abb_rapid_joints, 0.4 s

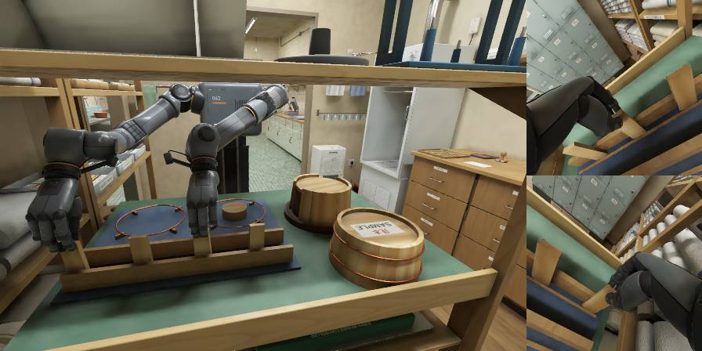R joints 41 46 -22 68 46 -59 12, 734 -409 926, 4 -1 -100, 100 0 4, 6, tips 17 33 123, 24 57 124, 6 56 124, -13 40 65. L joints 92 -5 -106 32 77 -49 71, 735 -140 927, 4 0 -100, -100 1 -4, 8, tips 17 -34 123, 24 -57 125, 6 -59 124, -13 -40 67. Torso joints 665. Base. Camera 1246 -103 1227, -93 21 -32, 21 98 1
T_ROB_R: MoveAbsJ [40.8,46.0,-22.3,67.5,46.1,-59.3,11.5], vmax, fine, tool0;
T_ROB_R: g_MoveTo 6.3;
T_ROB_R: Set_thumb [17.1,33.4,123.1];
T_ROB_R: Set_index [24.4,56.5,124.2];
T_ROB_R: Set_middle [5.6,55.7,124.4];
T_ROB_R: Set_ring [-13.1,40.1,64.6];
T_ROB_L: MoveAbsJ [91.8,-4.8,-106.1,31.8,76.5,-48.7,71.0], vmax, fine, tool0;
T_ROB_L: g_MoveTo 8.0;
T_ROB_L: Set_thumb [16.6,-33.5,123.4];
T_ROB_L: Set_index [24.4,-57.2,124.7];
T_ROB_L: Set_middle [5.6,-58.9,124.0];
T_ROB_L: Set_ring [-13.1,-40.4,66.5];
Set_torso [665.0];
Set_base [0.0,0.0,0.0];

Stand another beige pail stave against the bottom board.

T_ROB_R: MoveAbsJ [42.2,48.3,-20.7,72.9,47.7,-65.0,12.2], vmax, fine, tool0;
T_ROB_R: g_MoveTo 0.0;
T_ROB_R: Set_thumb [18.8,48.3,117.9];
T_ROB_R: Set_index [23.4,48.9,121.3];
T_ROB_R: Set_middle [5.6,49.6,121.5];
T_ROB_R: Set_ring [-13.2,40.1,60.7];
T_ROB_L: MoveAbsJ [95.3,10.4,-97.4,53.7,68.3,-53.2,72.6], vmax, fine, tool0;
T_ROB_L: g_MoveTo 0.0;
T_ROB_L: Set_thumb [18.6,-50.5,117.4];
T_ROB_L: Set_index [23.4,-48.1,121.8];
T_ROB_L: Set_middle [5.6,-52.9,121.0];
T_ROB_L: Set_ring [-13.2,-40.4,61.3];
